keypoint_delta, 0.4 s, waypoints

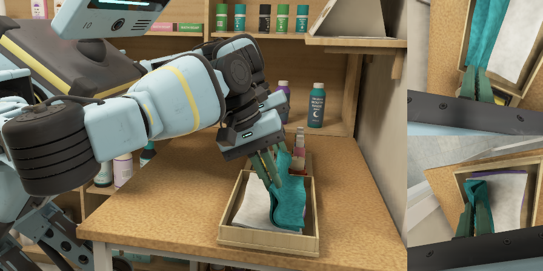R 129 280 682, 45 89 -2, -87 44 20, 6. L 178 278 880, 42 89 -19, -87 45 20, 4. Base. Camera 397, 0 27 96, 100 -2 0

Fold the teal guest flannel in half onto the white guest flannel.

R472526506514490498507497499 L472527508515492495506494497
